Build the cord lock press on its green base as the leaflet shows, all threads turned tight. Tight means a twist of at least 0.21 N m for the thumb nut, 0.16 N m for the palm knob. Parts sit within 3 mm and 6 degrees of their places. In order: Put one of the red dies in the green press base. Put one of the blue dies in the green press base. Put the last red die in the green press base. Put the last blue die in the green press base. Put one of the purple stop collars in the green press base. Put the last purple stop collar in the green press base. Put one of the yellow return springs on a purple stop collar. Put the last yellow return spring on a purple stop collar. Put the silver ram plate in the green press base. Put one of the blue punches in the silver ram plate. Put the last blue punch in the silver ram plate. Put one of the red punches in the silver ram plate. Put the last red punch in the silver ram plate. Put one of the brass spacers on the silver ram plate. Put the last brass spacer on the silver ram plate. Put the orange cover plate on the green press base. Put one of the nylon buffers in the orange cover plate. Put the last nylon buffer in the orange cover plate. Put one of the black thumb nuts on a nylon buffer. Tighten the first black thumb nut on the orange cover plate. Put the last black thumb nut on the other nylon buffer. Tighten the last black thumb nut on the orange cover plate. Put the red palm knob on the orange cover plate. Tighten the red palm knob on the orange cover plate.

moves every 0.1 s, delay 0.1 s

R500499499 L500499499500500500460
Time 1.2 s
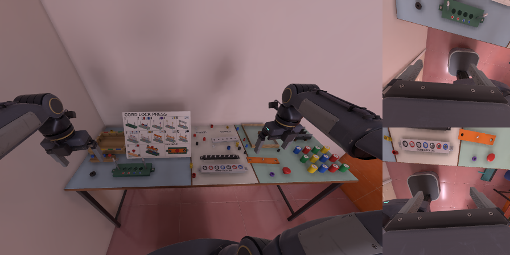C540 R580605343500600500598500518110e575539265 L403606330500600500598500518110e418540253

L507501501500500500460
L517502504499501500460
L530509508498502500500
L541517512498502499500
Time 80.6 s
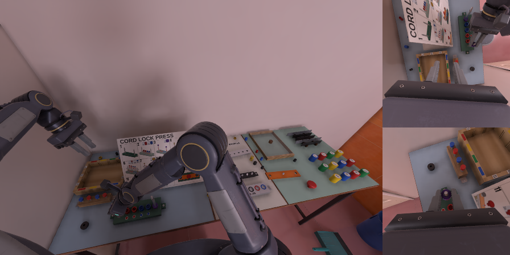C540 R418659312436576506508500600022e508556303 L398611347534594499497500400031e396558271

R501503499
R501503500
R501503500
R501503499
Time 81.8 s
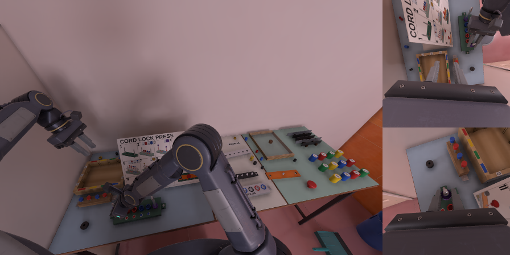C540 R418664312436576506508500600022e506559304 L398611347534594499497500400031e396558271

R501503499
R502503499
R502503499
R501503499
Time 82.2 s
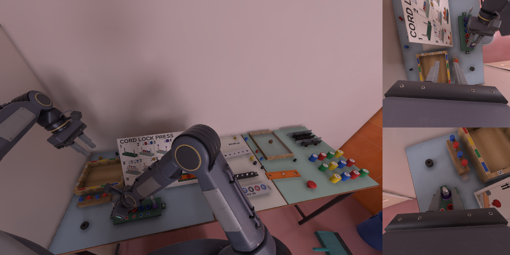C540 R418665312435576506508500600022e505560305 L398611347534594499497500400031e396558271

R501503499
R501503499
R501503500
R501503500
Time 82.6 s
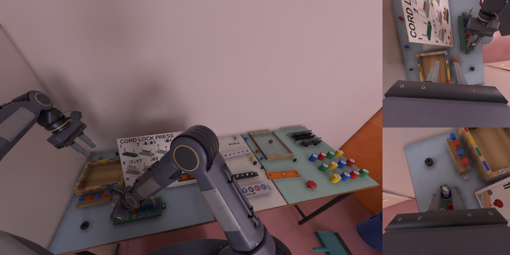C540 R418667312436576506508500600022e504561305 L398611347534594499497500400031e396558271

R501502499
R501503499
R501503499
R501503500
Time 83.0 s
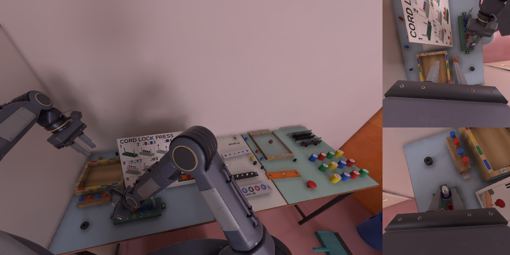C540 R418669312436576506508500600022e504562306 L398611347534594499497500400031e396558271

R501503500
R501503499
R501503499
R502503499
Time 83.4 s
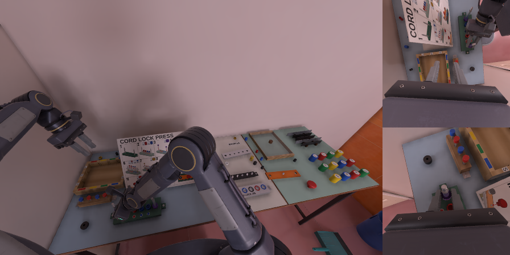C540 R418670312436576506508500600022e503563306 L398611347534594499497500400031e396558271

hold
hold
hold
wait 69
R501508499499500500500
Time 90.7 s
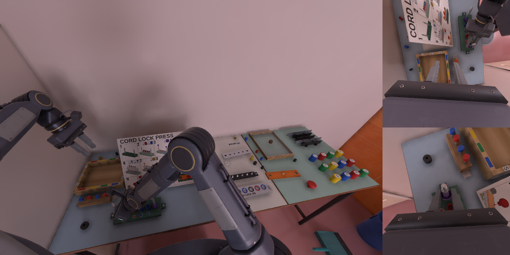C540 R418671312435576506508500600022e503563307 L398611347534594499497500400031e396558271

R501515499
R501517499
R501512499
hold
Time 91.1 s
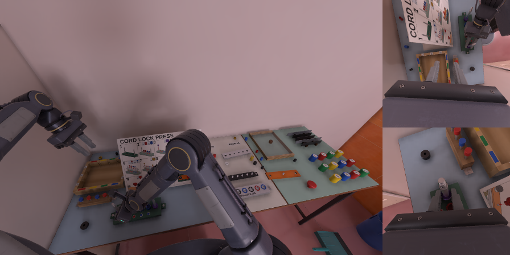C540 R418677312435576505508501600022e501567309 L398611347534594499497500400031e396558271

hold
hold
R501499499500500500512
hold
hold
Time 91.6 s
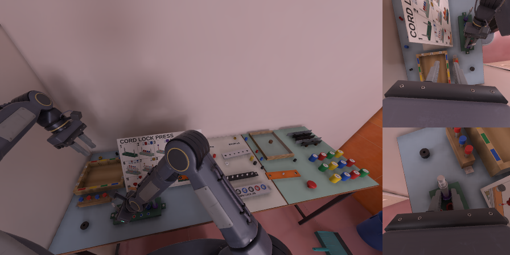C540 R418678312436576505508501600022e500568309 L398611347534594499497500400031e396558271

hold
hold
hold
R501487500
R501473500
